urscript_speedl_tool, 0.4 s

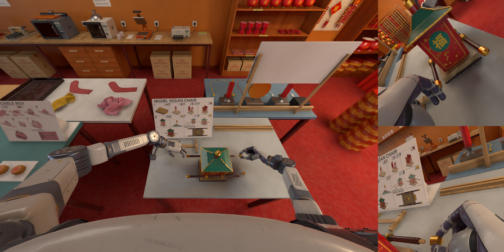R 332 730 351, -87 50 0, 0 -1 100, 2, tips 15 35 123, 16 59 125, 7 45 62, -10 43 56, -22 42 51. L -70 740 356, 14 99 0, -99 14 0, 52, tips 15 -13 124, 24 -80 125, 6 -80 125, -10 -40 66, -21 -39 59. Base. Head 0 51. Camera 1612, 0 78 63, 100 0 0

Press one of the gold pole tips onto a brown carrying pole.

speedl(in_tool([0.005, -0.001, 0.015, 0.00, 0.00, 0.00]), a=5) # right
rq_move(255) # right
set_thumb([0.000, 0.000, 0.000]) # right
set_index([0.000, 0.000, 0.000]) # right
set_middle([0.000, 0.000, 0.000]) # right
set_ring([0.000, 0.000, 0.000]) # right
set_little([0.000, 0.000, 0.000]) # right
speedl(in_tool([0.000, 0.000, 0.000, 0.00, 0.00, 0.00]), a=5) # left
rq_move(119) # left
set_thumb([0.000, 0.000, 0.000]) # left
set_index([0.000, 0.000, 0.000]) # left
set_middle([0.000, 0.000, 0.000]) # left
set_ring([0.000, 0.000, 0.000]) # left
set_little([0.000, 0.000, 0.000]) # left
set_base([0.000, 0.000, 0.000])
set_head([0.00, 0.00])
